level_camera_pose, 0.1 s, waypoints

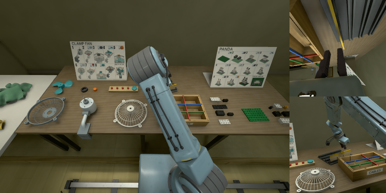R 155 562 602, 38 91 16, -23 -8 97, 19. Camera 674, 0 76 65, 100 0 0
R539640401538591516477492597019

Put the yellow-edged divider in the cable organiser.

R536641405537591519474491596019
